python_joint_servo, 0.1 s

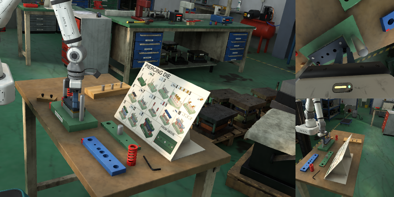R joints 31 31 130 0 19 167, 398 -204 93, 0 0 -100, -32 -95 0, 11. Torso joints 608. Base. Camera 40 -1427 652, 47 80 -37, 88 -46 11
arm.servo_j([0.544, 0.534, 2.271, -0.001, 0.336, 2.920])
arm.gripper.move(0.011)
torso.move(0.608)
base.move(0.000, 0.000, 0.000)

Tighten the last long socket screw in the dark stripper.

arm.servo_j([0.544, 0.532, 2.270, -0.002, 0.338, 2.795])
arm.gripper.move(0.021)
